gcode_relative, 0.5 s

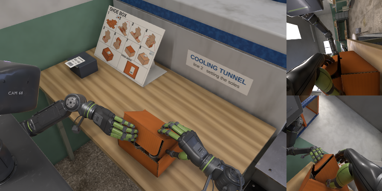R 433 -66 138, -8 88 -47, 6 47 88, 68, tips 15 6 125, 20 88 126, 4 89 125, -12 90 121, -28 92 108. L 397 72 113, 73 -54 -41, 46 84 -29, 96, tips 16 13 121, 21 -98 126, 4 -99 125, -13 -99 122, -28 -98 105. Base. Camera 49 -343 770, 53 52 -67, 70 -71 0

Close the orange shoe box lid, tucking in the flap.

T1 G91 G1 X-3.1 Y9.7 Z-5.3 A-13.7 B-3.5 C1.3 S79.0
T1 M100 (thumb) -0.3 -1.1 -0.8
T1 M100 (index) 0.8 1.5 -0.3
T2 G91 G1 X2.3 Y-2.1 Z-4.2 A2.4 B-7.0 C4.7 S92.1
T2 M100 (thumb) -1.2 -3.4 1.2
T2 M100 (index) -0.1 -1.4 0.6
T2 M100 (middle) 0.9 0.0 0.8
T2 M100 (ring) 0.2 1.0 0.6
